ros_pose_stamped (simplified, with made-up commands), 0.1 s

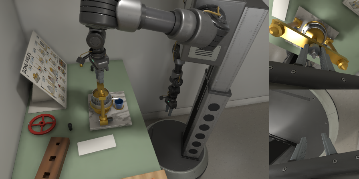R 83 -173 397, 3 24 -97, 47 -86 -19, 40. L 481 243 986, 0 0 -100, 65 -76 0, 29. Base. Camera 219 936 1572, 10 -74 -66, -98 -18 6
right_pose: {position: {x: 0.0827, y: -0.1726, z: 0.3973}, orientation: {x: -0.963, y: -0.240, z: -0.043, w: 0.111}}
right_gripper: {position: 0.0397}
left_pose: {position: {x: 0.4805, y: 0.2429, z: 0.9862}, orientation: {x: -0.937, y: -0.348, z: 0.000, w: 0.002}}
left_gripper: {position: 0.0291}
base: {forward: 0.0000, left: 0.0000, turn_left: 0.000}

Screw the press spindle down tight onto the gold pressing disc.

left_pose: {position: {x: 0.4806, y: 0.2430, z: 0.9851}, orientation: {x: -0.941, y: -0.337, z: 0.000, w: 0.002}}
left_gripper: {position: 0.0000}
